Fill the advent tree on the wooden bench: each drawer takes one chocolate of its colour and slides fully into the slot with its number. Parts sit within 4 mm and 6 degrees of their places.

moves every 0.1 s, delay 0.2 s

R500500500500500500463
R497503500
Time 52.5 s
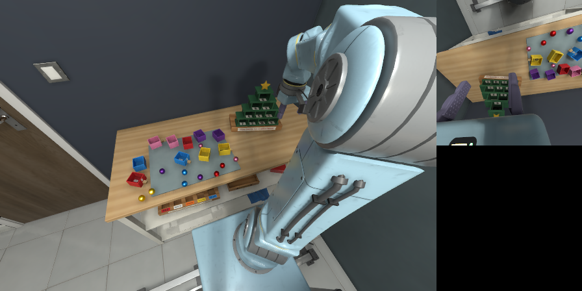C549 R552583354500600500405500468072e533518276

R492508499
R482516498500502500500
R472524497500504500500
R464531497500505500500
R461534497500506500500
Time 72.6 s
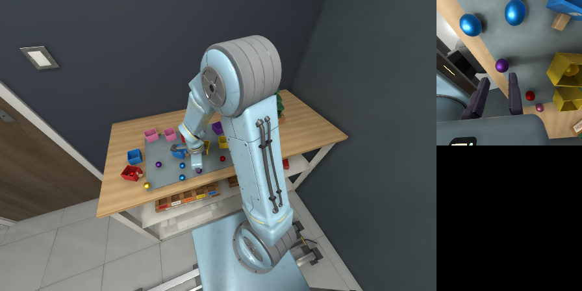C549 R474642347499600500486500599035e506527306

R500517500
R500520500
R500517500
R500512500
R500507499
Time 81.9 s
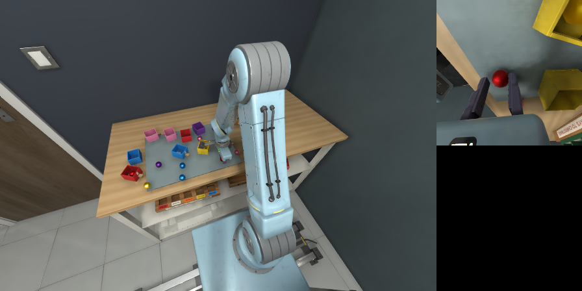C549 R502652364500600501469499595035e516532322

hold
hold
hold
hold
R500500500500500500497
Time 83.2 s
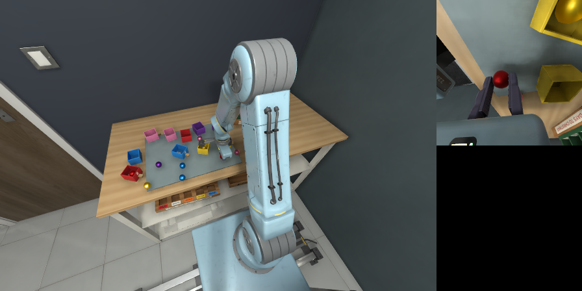C549 R502647364500600501469499595027e517531319

R479480517500501500500
R468487525
R461492530500501500500
R459493532500502500500
R457494533
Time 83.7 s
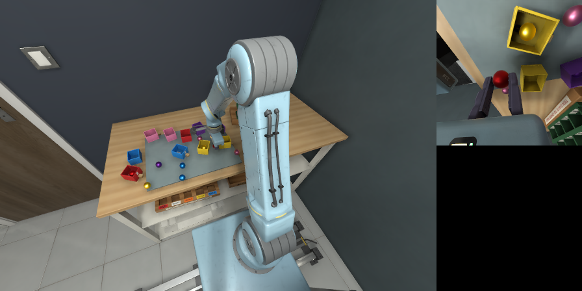C549 R491636372500600500470500595027e515529315

R458496532500502500500
R458497533
R458498533500501500500e479525525
R458500532500501501500
R460502531501502501500
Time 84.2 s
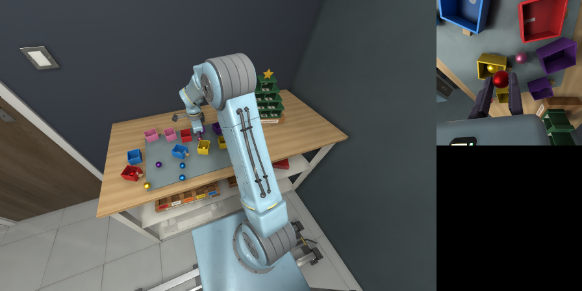C549 R468633390500600500473500596027e503539327

R469508524
R479513516
R489515509
R496514503500500500500
R500509500
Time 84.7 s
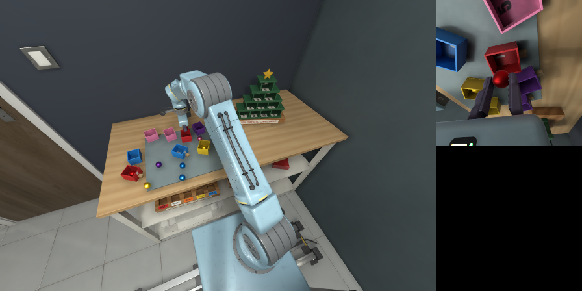C549 R452636402500600500474500597027e492553338

hold
hold
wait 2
R500504499
R500509499
R499515500
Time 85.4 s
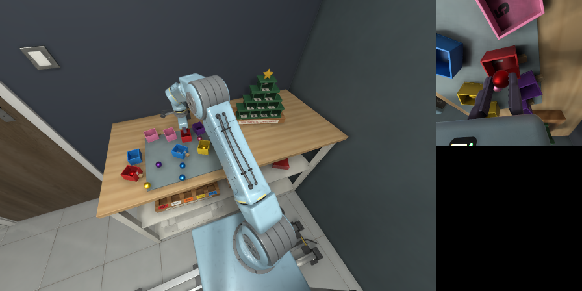C549 R451640403500600500475500597027e491556340

R500518500500501501500
R500518500
R500514500500500500500
R500511499
R500507500
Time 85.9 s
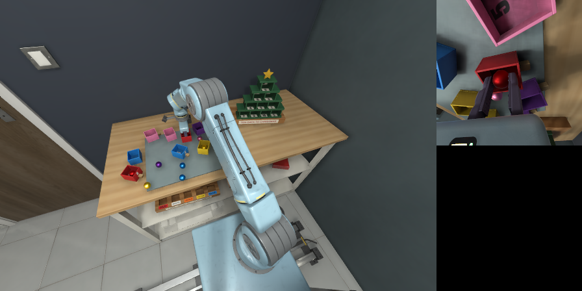C549 R451647402499600500475500597027e490558341

R500503500
R500501500500500500503
hold
hold
hold
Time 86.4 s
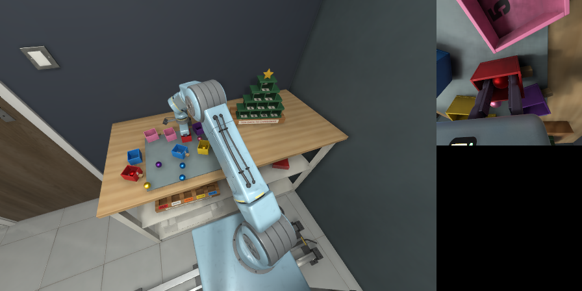C549 R451651402499600500475500597027e489560342

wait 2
R500496500
R500491501
R500483501
R499478499500500500505
R496477494
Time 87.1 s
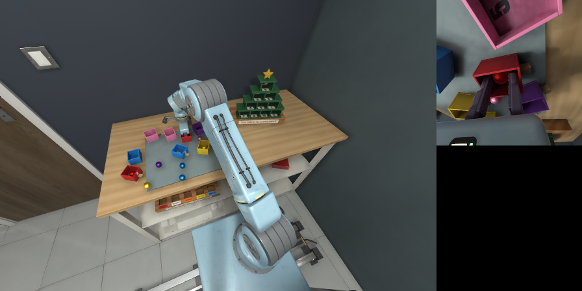C549 R451648403499600500475500597030e489559342

R493481488
R486488476500499500500
R480493465500498500500
R475497457500498500500
R475498455500498500500e492486478
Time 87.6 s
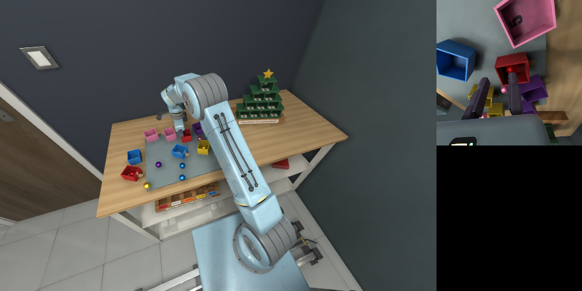C549 R448639397499600500475500597035e489553336

R474498455
R474499455500498500500
R474500455
R475501456499498500500
R479503462499498500500
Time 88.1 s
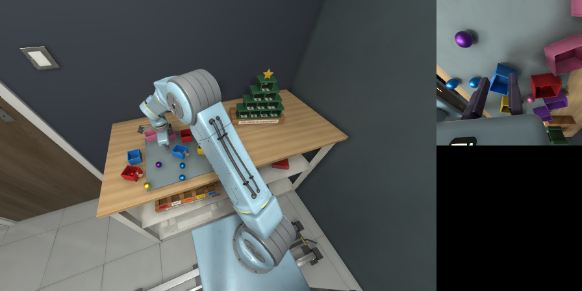C549 R434638373499600500471499596035e484546323

R483506470
R490509483500499500500
R496511493
R500508499
hold
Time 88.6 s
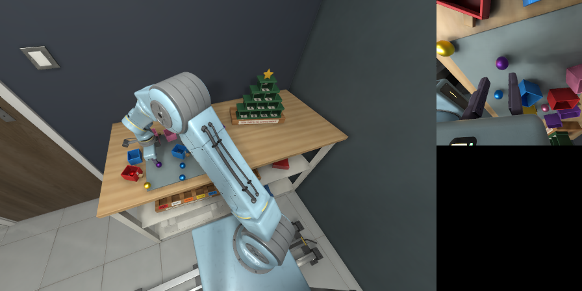C549 R424641355499600500468500595035e479544315

R500500500
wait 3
R500505500
R500511500
R500518500
R500520501
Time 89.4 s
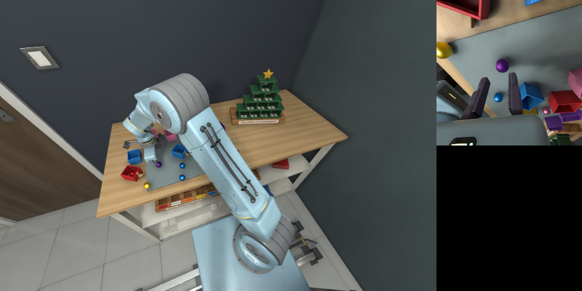C549 R424643355499600500468500595035e478545315

R500517501
R500512500
R500507499
R500504500
hold
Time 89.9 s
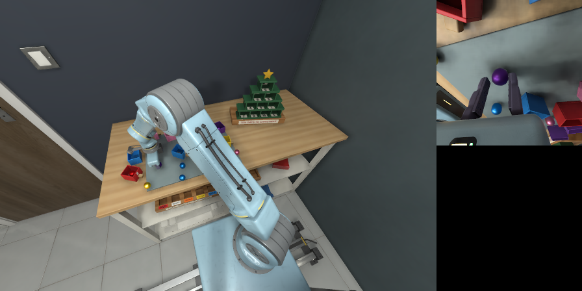C549 R424651355499600500468500595035e475549318

hold
R500500500500500500490
hold
hold
hold
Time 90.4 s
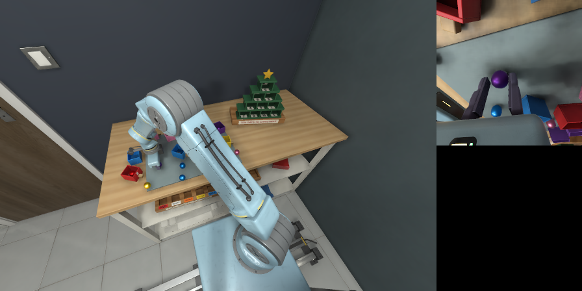C549 R424652355499600500468500595031e474549318

hold
R500500500500500500496
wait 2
R500496500
R500490500
R500481500
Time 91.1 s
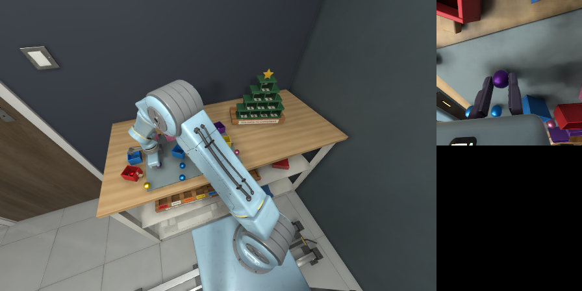C549 R424652355499600500468500595027e474549318

R501475501
R503472505
R507474511500499499500e514491501
R516481523500498499500
R524487534500496500500
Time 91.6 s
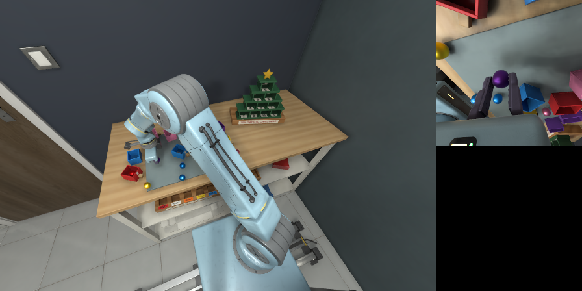C549 R425642356499600500468500595027e478545315

R528491541500495500500
R529493542500495500500
R530495543500496500500
R531496544500496500500
R530497544500495500500
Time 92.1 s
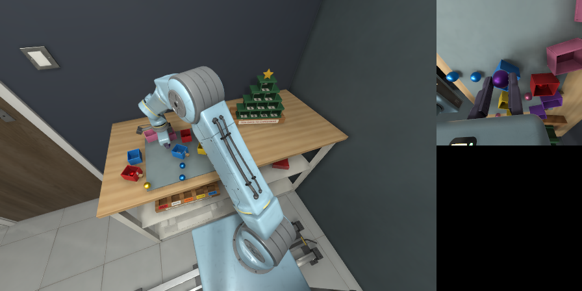C549 R437635373500600500462500592027e487544323

R530497544500495500500
R530498542500496500500
R530499542501496500500
R530501544500495500500
R528502541500495500500
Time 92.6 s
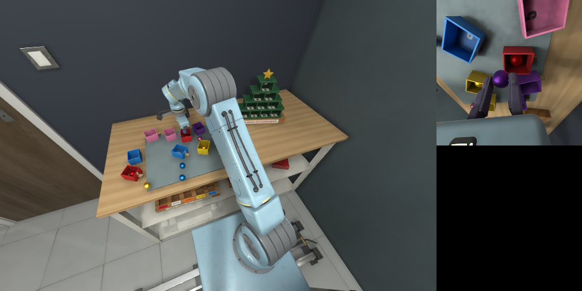C549 R453633397500600499454500589027e494549335

R523508533
R517512524501498500500
R508515513
R502514504500499500500
R499509499
